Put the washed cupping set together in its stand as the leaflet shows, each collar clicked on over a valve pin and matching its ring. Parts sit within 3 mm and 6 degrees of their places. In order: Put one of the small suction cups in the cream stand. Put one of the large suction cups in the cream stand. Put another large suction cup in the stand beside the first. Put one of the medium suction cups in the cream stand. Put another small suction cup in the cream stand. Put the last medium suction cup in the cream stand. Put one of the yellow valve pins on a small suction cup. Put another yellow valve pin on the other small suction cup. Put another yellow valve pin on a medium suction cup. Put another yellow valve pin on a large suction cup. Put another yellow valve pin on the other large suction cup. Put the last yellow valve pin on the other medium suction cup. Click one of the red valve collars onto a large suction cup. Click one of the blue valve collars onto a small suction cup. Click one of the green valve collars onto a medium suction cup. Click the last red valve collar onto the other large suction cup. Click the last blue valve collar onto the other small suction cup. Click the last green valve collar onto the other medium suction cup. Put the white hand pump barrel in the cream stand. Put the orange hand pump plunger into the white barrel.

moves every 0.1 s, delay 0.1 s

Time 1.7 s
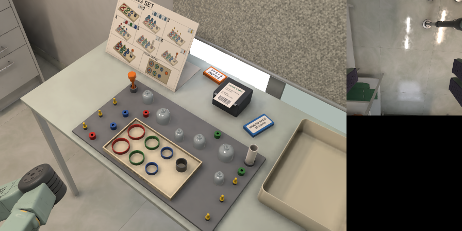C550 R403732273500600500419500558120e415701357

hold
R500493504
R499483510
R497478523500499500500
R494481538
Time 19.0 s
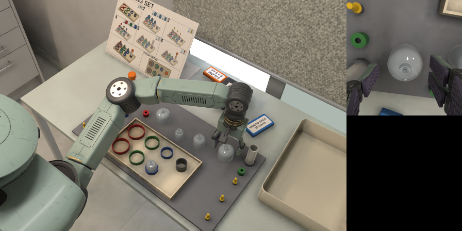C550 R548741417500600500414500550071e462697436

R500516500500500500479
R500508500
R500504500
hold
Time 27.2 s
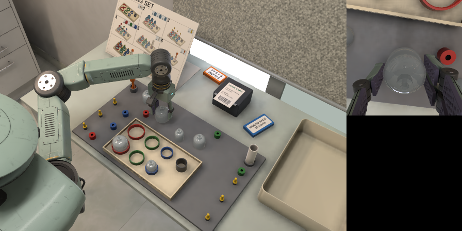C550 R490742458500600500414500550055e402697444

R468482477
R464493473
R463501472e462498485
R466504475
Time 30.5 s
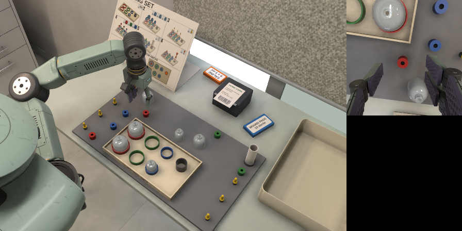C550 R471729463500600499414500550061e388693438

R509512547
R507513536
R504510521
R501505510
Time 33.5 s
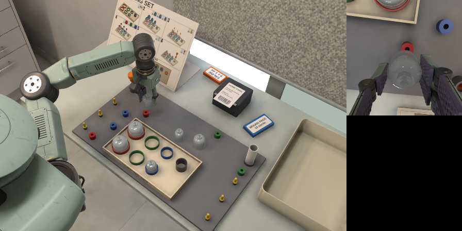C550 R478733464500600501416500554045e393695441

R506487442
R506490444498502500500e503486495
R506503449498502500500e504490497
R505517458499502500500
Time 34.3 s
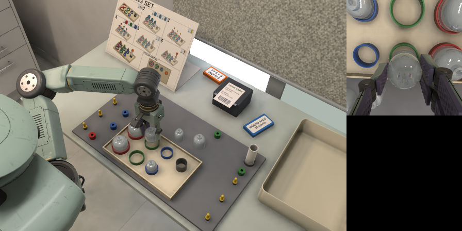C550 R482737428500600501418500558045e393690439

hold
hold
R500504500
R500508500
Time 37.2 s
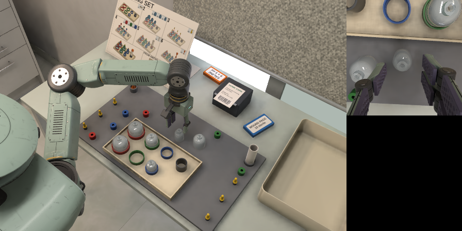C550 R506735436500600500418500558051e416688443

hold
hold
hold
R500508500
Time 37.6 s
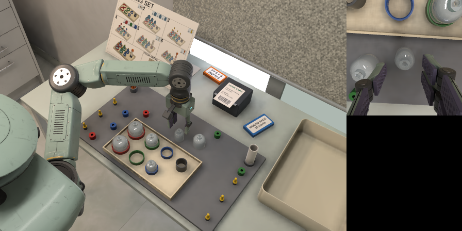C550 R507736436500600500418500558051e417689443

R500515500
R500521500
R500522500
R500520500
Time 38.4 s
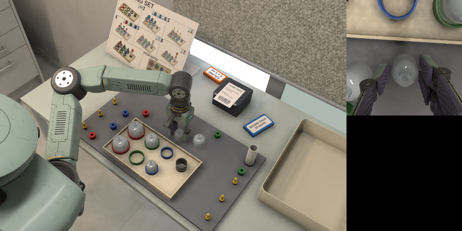C550 R507747436500600500418500558039e417694445

hold
hold
R499489499
R497478496
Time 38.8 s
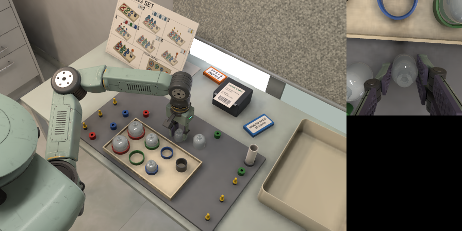C550 R507747436500600500418500558035e417694445

R491471486
R485474474
R480485465
R479498463e489505501
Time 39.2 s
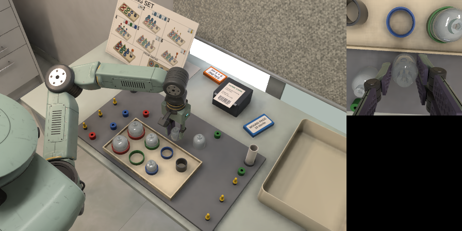C550 R502736429501600501418500558035e414689443

R482505469e493512504
R487507479
R493505489
hold
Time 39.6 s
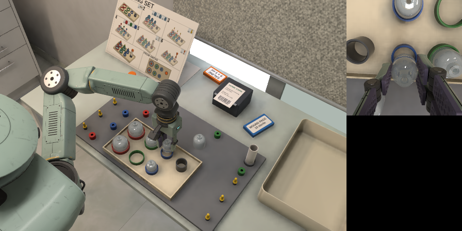C550 R496738417500600501418500558035e410691443

R500501499
hold
R500501500
R500504500
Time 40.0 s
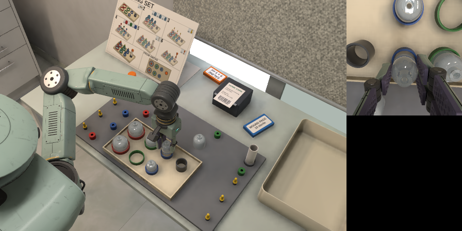C550 R495738417500600500418500558035e410691443

R500508500
R500509500
R500509500
R500510500
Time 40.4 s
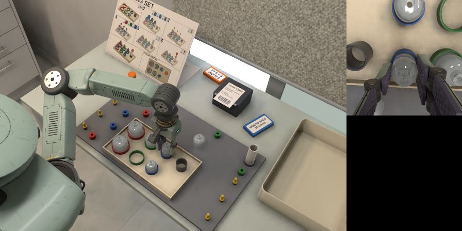C550 R496741417500600500418500558035e410693444

R500510500
R500506500
hold
hold
R500501500500500500510
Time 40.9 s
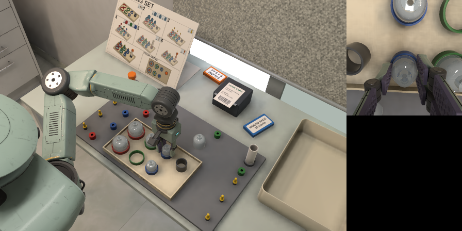C550 R495744417500600500418500558035e410694444

hold
hold
hold
R501494500
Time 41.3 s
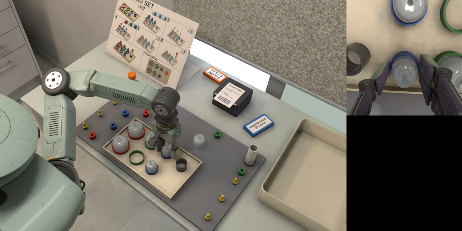C550 R495745417500600500418500558045e410694444

R502484501
R509474504500500500516
R519469508
R531474512
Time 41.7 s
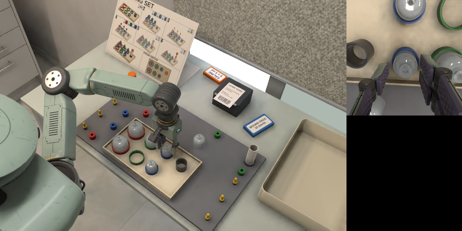C550 R497739418500600500418500558046e411692444

R540486516
R545498518
R545505518
R538507515
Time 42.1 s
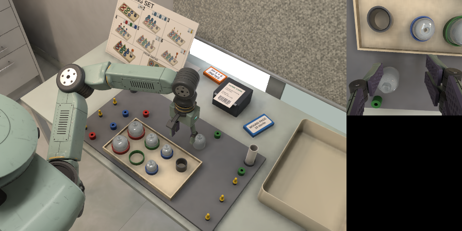C550 R512732424500600499418500558061e426689443

R529508512
R518507508
R508504504
R502502501
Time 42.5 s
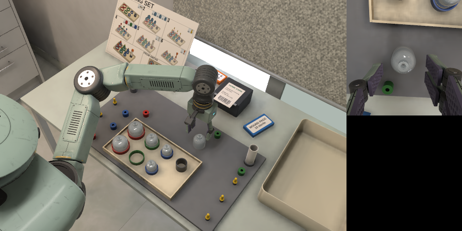C550 R524734429499600500418500558061e437691442

hold
hold
R500508500
R499516500
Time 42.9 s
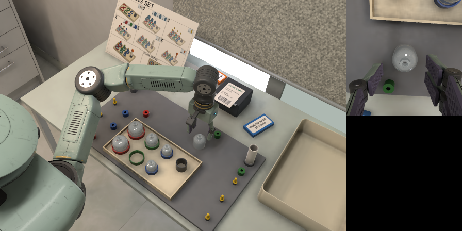C550 R525735429500600500418500558061e437691442

R499523500
R500523500
R500521499
R500514500500500500479
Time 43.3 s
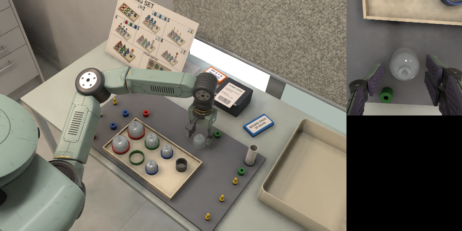C550 R525743429500600500418500558061e437695444

R500508500
hold
hold
R500500500
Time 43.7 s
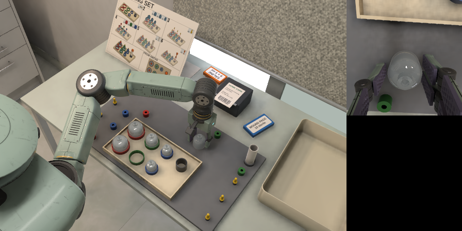C550 R525747429500600500418500558047e436697445

hold
hold
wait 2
R499488500e499491497
R497475499
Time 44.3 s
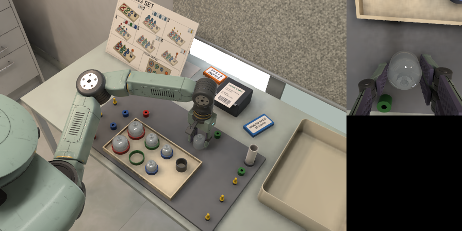C550 R525747429500600500418500558045e436697445

R491463497
R483458494
R470464492
R459473488
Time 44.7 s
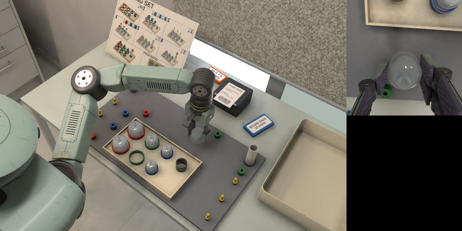C550 R521734428501600500418500558045e433690442

R452486486
R450496485
R449501485
R448502485
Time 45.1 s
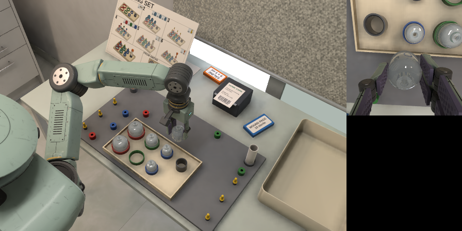C550 R503726422501600501418500558045e417687442

R448504485e453506495
R449507485e454508493
R453514486e457513493
R460521488
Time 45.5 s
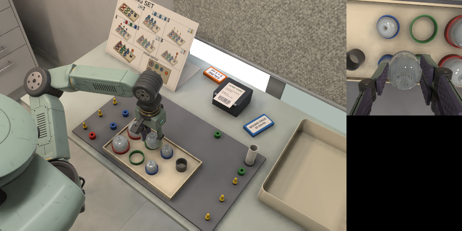C550 R481728416501600501418500558045e397690440

R472525492
R486523495
R495514498
hold
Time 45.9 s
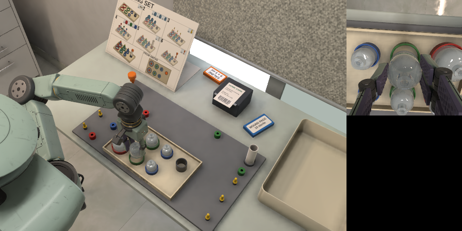C550 R469737412500600500418500558045e385696438

R500500500
hold
R500501500
R500504500
R500508500
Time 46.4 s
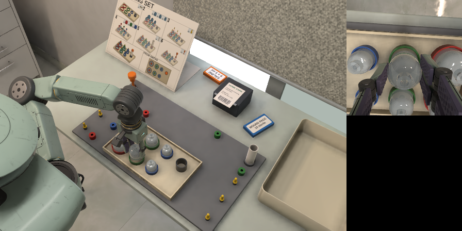C550 R469738412500600500418500558045e385697438

R500510500
R500510500
R500509500
R500509500
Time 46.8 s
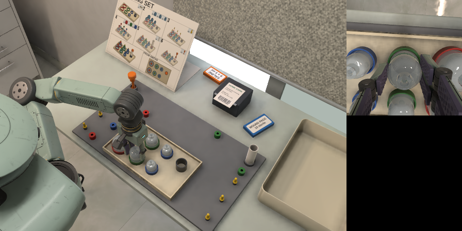C550 R469742412500600500418500558045e385699439

R500506500
hold
hold
R500501500500500500510
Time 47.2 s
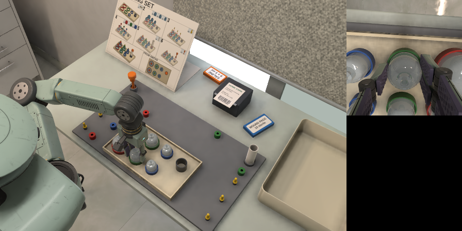C550 R469744412500600500418500558045e384700439

hold
hold
hold
R500493500
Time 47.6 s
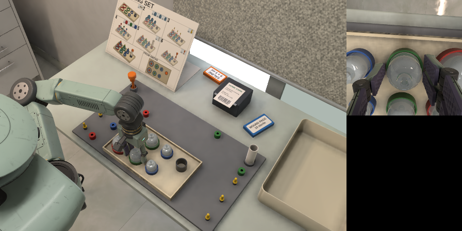C550 R469744412500600500418500558055e384700439

R500481500
R501466499e503482495
R502455498e506475493
R508454493500500500467
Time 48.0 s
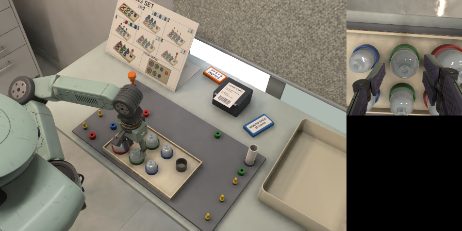C550 R469735412500600500418500558055e385697438

R517464485
R527481476
R535499469
R539510465e554489507
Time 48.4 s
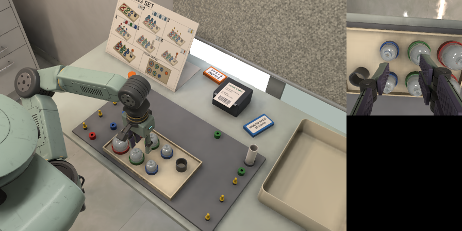C550 R477722404500600500418500558039e394686437

R541513464e563502512
R541513464e567509510
R542513463e570512506
R542513462e566507498
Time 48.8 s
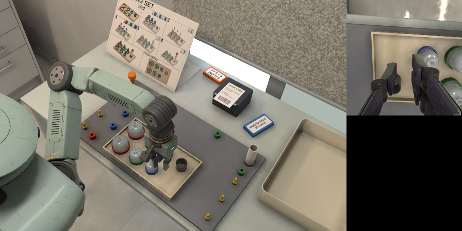C550 R494727390500600500418499558022e418684440

R542514462e564507492
R541514463e562509488
R541513464e556506484
R541513464e552503479
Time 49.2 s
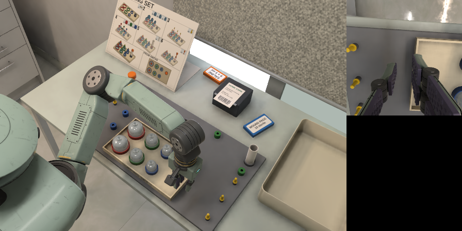C550 R511732375499600500418499558022e446687438

R540513465e553514479
R535513469e546517481
R525513478
R514510487
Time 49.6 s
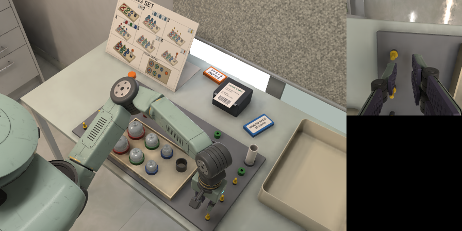C550 R527738361499600500418499558022e467691430

R506505495
hold
hold
hold
R500509500
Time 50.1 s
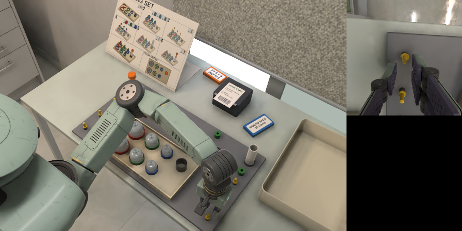C550 R529740359500600500418500558022e471692427

R500518501
R500520501
R500515501500500500478
R500509500
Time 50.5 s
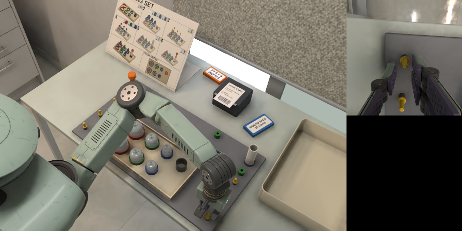C550 R529745359500600500418500558022e471694428

R500505500
hold
hold
hold
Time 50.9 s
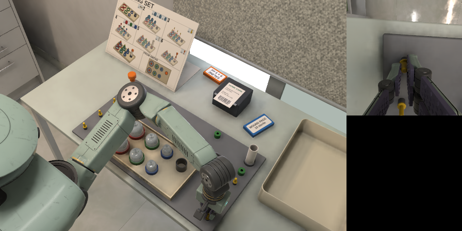C550 R529748359500600500418500558008e472695429

hold
hold
R499486501
R497473503
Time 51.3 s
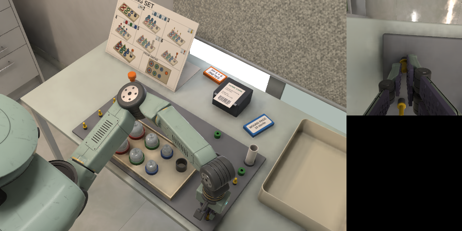C550 R529748359500600500418500558007e472695429

R486467513
R474472525
R464481535
R459488539
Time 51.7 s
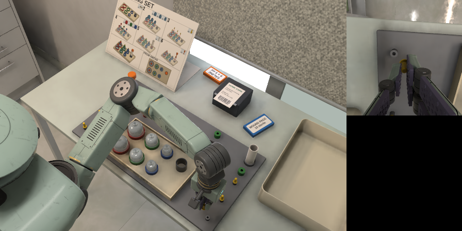C550 R524736365501600500418501558007e465691432

R458492540
R457493541
R457493541e445510519
R457494540e437500512
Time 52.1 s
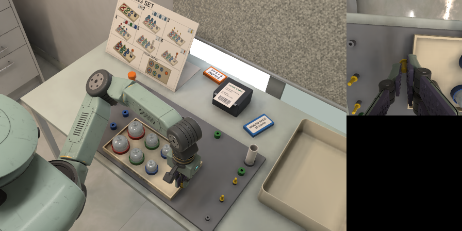C550 R507732381501600500418501558007e443694442

R458494540e435497506
R461494537e436494500
R470498529e451498498
R479501520e468502498
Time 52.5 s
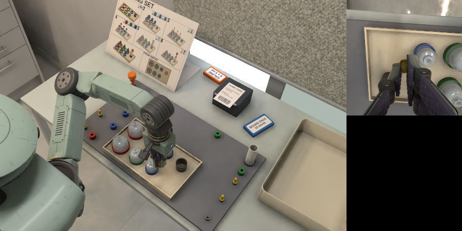C550 R489729397501600500418501558007e417694445

R489503510
hold
hold
hold
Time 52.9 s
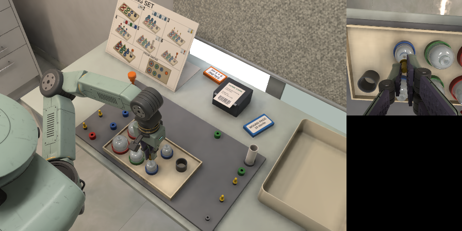C550 R483730402500600500418500558007e408695445

R500504500
R500507500
R500509500
R500508500
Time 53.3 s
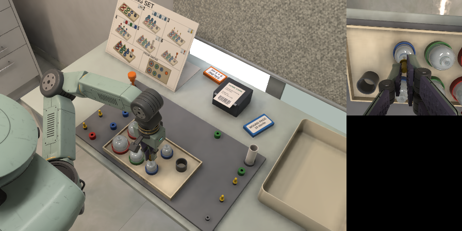C550 R483731402500600500418500558007e408696445

R500508500
R500508500
hold
hold
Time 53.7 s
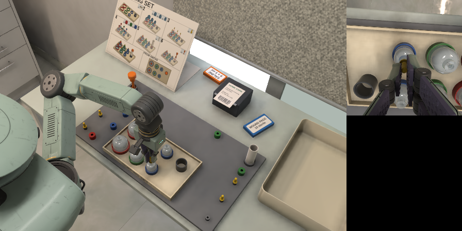C550 R483735402500600500418500558007e408698445

hold
R500501500500500500512
hold
hold
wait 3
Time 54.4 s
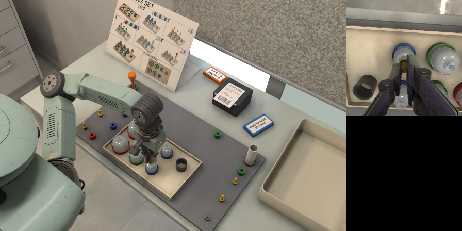C550 R483735402500600500418500558008e408698446

hold
hold
R501493500
R502482499
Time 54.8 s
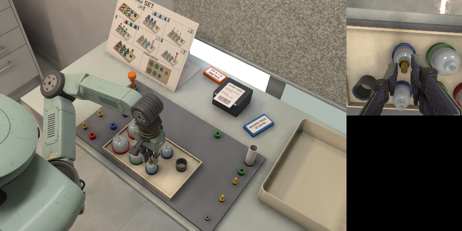C550 R483735402500600500418500558019e408698446

R509473496500500500503
R520470490
R533479485
R543495480
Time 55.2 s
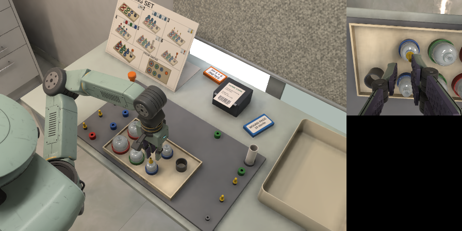C550 R487726400500600500418500558022e413692444

R546508478
R547512477e548489489
R547512478e546491487
R548512478e548498487
